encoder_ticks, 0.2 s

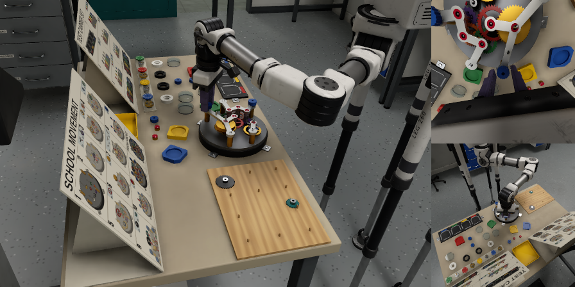R joints -46 90 83 113 87 96 148, 684 -82 88, -1 -1 -100, 58 81 -1, 31. Torso joints 648. Base. Camera 920 882 702, -21 -77 -61, -97 24 4
1522,3072,2996,3337,3037,3138,3736,31,648,0,0,2048

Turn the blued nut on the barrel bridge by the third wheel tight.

1524,3081,2996,3335,3029,3139,3530,31,644,0,0,2048
